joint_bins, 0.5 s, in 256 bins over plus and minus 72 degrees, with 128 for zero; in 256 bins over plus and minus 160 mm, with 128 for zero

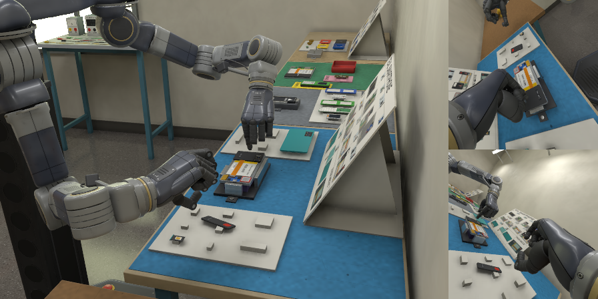R joints 19 18 21 93 83 -98 -71, 478 -211 120, 43 64 -64, 36 53 77, 18, tips 17 24 107, 17 70 108, 6 44 74, -10 40 66, -22 39 59. L joints 40 64 -72 86 87 -81 -45, 478 102 71, -4 5 -100, -9 99 6, 0, tips 22 -44 80, 17 -47 124, 6 -43 74, -10 -40 66, -22 -39 60. Torso joints 542. Base. Camera 749 -922 528, -29 87 -40, 95 30 -4

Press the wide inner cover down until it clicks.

128 128 128 128 128 128 128 48 128 128 128 128 128 128 128 128 128 128 128 128 128 128 128 157 97 127 147 116 151 139 0 128 128 128 128 128 128 128 128 128 128 128 128 128 128 128 128 128 128 128
